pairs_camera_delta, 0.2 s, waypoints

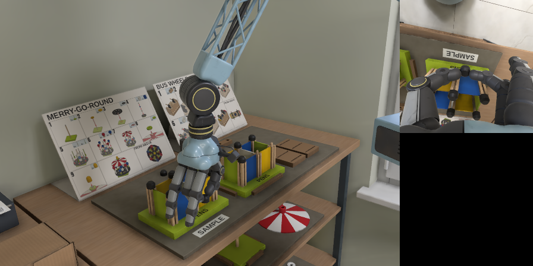R 10 168 1007, 4 93 37, -59 32 -74, 16, tips 0 -23 160, 30 100 174, 0 16 160, -30 101 173. Camera 627, -5 -93 -36

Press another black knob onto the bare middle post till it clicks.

position x=+22 y=-46 z=+19 rotation rx=-0.3 ry=-3.1 rz=-1.7 grip=-15 thumb thumb_x=+0 thumb_y=+24 thumb_z=-16 index index_x=+0 index_y=-1 index_z=+1 middle middle_x=+0 middle_y=-33 middle_z=-25 ring ring_x=+0 ring_y=-5 ring_z=+3
